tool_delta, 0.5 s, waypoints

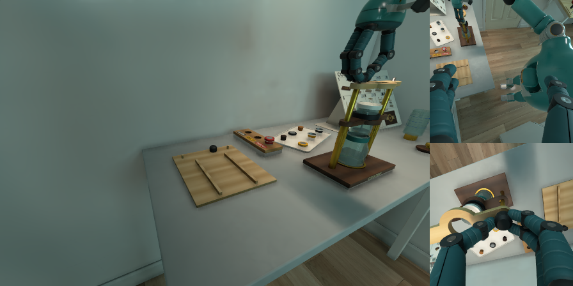R 338 20 430, 0 100 0, -98 0 -19, 15, tips 0 -16 144, 12 17 146, -12 16 146. L -125 -330 164, 69 72 -6, 9 -17 -98, 126, tips 0 75 145, 12 -74 147, -12 -74 147. Base. Head -9 24. Camera 1051, 0 41 91, 100 0 0

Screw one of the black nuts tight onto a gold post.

R504500499500501624486t500518491i500485495m500487495 L500501500499500501500 B500500500
